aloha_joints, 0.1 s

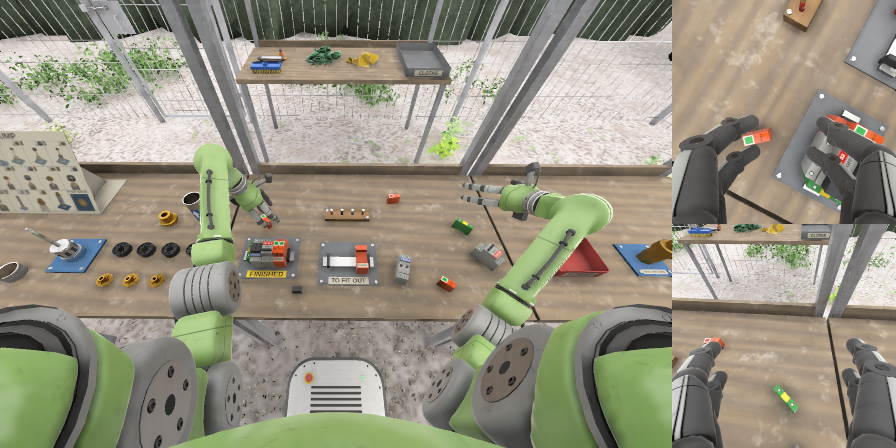R joints 43 -3 52 75 69 -99 82, 590 -465 213, 81 7 -58, 9 -100 0, 126, tips 18 -74 147, 18 74 147, -18 74 147, -18 -74 147. L joints 12 0 79 27 62 -127 63, 581 227 114, 13 -27 -95, -90 -44 0, 59, tips 18 41 147, 18 -34 147, -18 -34 146, -18 34 146. Torso joints 721. Base. Head 0 54. Camera 106 -1 717, 58 0 -81, 0 -100 0
[0.207, 0.005, 1.378, 0.476, 1.087, -2.211, 1.108, 0.47, 0.018, 0.041, 0.147, 0.018, -0.034, 0.147, -0.018, -0.034, 0.146, -0.018, 0.034, 0.146, 0.756, -0.048, 0.915, 1.301, 1.199, -1.735, 1.425, 1.00, 0.018, -0.074, 0.147, 0.018, 0.074, 0.147, -0.018, 0.074, 0.147, -0.018, -0.074, 0.147, 0.721, 0.000, 0.000, 0.000, -0.001, 0.950]

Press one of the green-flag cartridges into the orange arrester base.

[0.161, 0.148, 1.290, 0.397, 0.895, -2.218, 1.249, 0.38, 0.018, 0.031, 0.146, 0.018, -0.024, 0.145, -0.018, -0.024, 0.144, -0.018, 0.025, 0.145, 0.756, -0.048, 0.915, 1.300, 1.199, -1.735, 1.425, 1.00, 0.018, -0.074, 0.147, 0.018, 0.074, 0.147, -0.018, 0.074, 0.147, -0.018, -0.074, 0.147, 0.721, 0.000, 0.000, 0.000, -0.001, 0.950]
